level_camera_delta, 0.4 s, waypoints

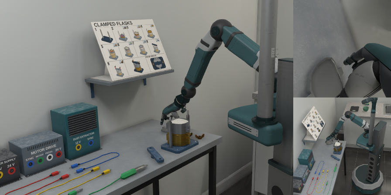R 111 575 1743, 12 95 29, -92 0 40, 71, tips 15 -12 123, 16 104 124, 6 44 74. Base. Camera 615, -1 23 97, 100 4 0

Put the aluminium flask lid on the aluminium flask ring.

R502526500500500500499t500499499i500502499m500500500 B500500500
